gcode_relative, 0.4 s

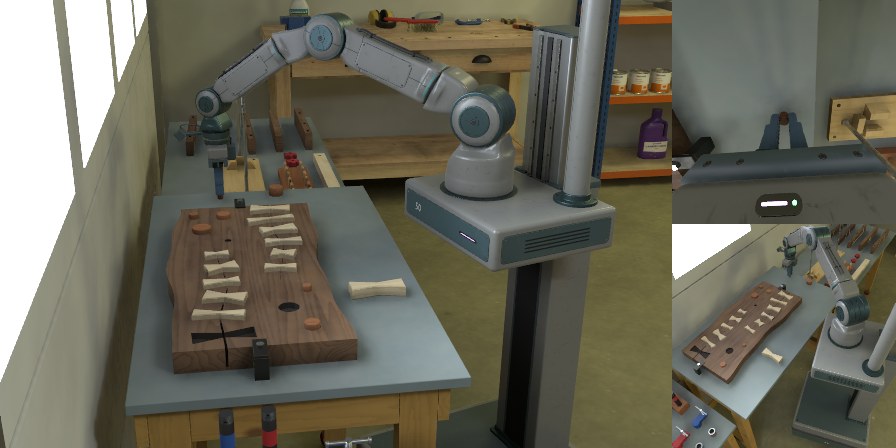R 479 -510 27, -1 1 -100, -28 -96 0, 13. Base. Camera 1081 1448 723, -40 -84 -36, -90 43 0

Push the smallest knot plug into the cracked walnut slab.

G91 G1 X2.5 Y9.5 Z16.0 A0.0 B0.0 C0.0 S0.0
